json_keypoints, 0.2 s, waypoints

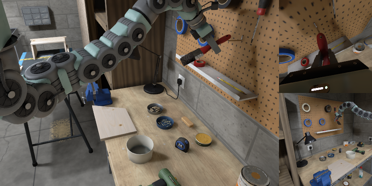R 884 217 548, 66 -6 -75, -24 -96 -14, 24. Base. Camera 294 -482 826, 29 82 -50, 94 -33 0
{"arm": {"points": [804.6, 223.3, 638.1, 889.3, 237.7, 551.5, 878.9, 195.4, 545.5]}, "base": [0.0, 0.0, 0.000]}

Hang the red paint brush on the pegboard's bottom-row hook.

{"arm": {"points": [807.1, 223.0, 631.1, 889.6, 226.4, 543.4, 885.0, 206.8, 540.6]}, "base": [-0.1, 0.0, 0.000]}
